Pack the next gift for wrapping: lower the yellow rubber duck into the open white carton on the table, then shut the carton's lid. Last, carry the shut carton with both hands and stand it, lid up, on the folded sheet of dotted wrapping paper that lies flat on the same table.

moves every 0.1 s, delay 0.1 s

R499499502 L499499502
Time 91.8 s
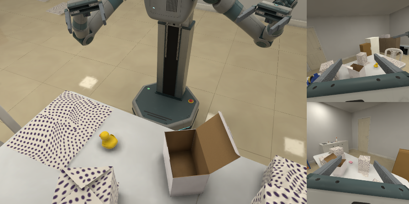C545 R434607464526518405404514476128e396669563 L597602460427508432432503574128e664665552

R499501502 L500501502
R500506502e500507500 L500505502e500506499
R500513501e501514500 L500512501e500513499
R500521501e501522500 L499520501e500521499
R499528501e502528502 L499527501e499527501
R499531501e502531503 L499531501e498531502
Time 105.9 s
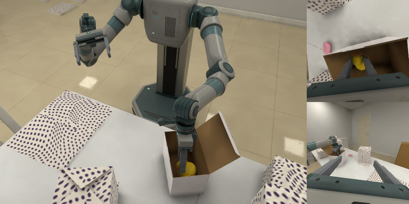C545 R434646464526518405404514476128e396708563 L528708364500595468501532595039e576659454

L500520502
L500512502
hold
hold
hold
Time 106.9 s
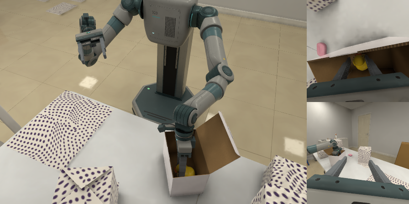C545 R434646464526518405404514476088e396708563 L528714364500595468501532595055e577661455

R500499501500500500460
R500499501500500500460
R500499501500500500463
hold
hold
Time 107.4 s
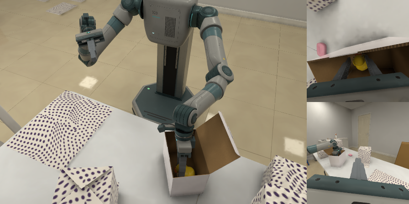C545 R434646464526518405404514476000e396708563 L528714364500595468501532595055e576661455

R504503493 L500491501
R511509480500499501500 L500475501
R518517464 L500456501
R524522452500498501500 L501439501e492470496
R527526444500498501500 L502430501
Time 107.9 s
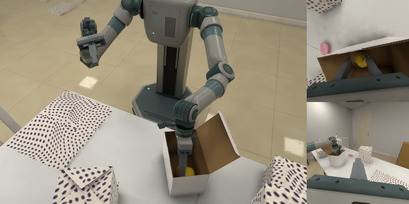C545 R438650455528518406404514475000e401710559 L528704364500595468501532595055e577656454

R527527440501498502500 L503427502
R527527439 L507427505500498501500
R527527438501499502500 L513428508500496502500
R527528439500499502500 L521430511500494503500
R528528439500498502500 L529433513499492504500
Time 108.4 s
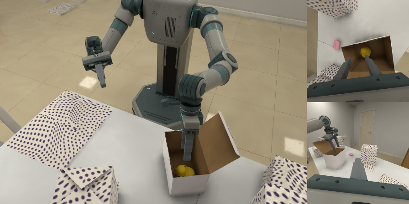C545 R449662430530520407405512472000e414712547 L532675365499595468498532595055e577641453

R528528439500498502500 L536437514499491505500
R528528439 L543442514499489506500e528479502
R530529440501498502500 L550448513499487507500e532485504
R530530442 L556456512499485508500
R531530443501498502500 L562466510499483509500e545491508
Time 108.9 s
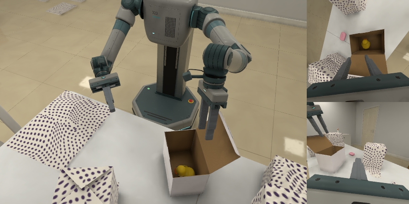C545 R461674405532522408405510469000e426708535 L549653370496594466480533592055e591633454

R534532445 L566477510499482510500e551495510
R536532446500499501500 L567489509499481510500e554502513
R538533449500499501500 L564501508499480511500
R539534451500499502500 L558515507498479511500
R541535453501499502500 L548529507498478512500
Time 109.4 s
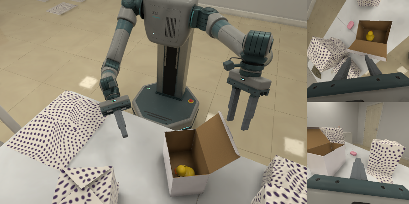C545 R474686385534523409406508467000e437703525 L573648372492592463455530584055e609633458

R542535457501499502500 L535541508498479511500
R542533462501499501500 L520548508499482510500
R536528470 L507547508499485508500
R528522477 L498540507499489506500
R518515486500500501500 L495528506500493504500
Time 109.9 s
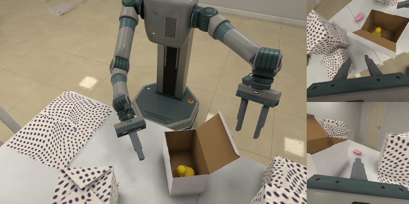C545 R491701367536525410407507465000e455689513 L584667375490590458429524567055e628649466

R510507493 L496515504
L498506503500499501500
hold
hold
hold
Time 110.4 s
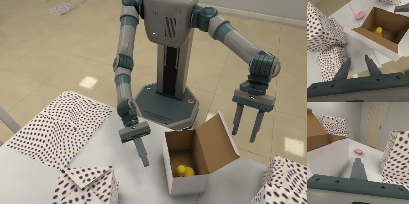C545 R494703365536525410407506465000e459685510 L583671376490590457427522564055e630652467

hold
hold
L499498501
hold
hold
L499498501
hold
L499498501
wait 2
L486492500500500500460
L472486499500500500460
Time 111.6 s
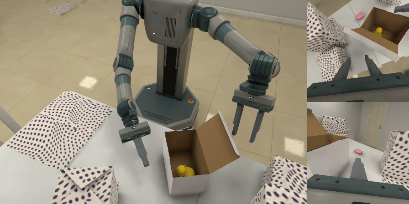C545 R494703365536525410407506465000e459685510 L583671375490590457427522565044e629652467

L460478498500500500460
L457473498500500500485
L457470498
L457470498
L455474497
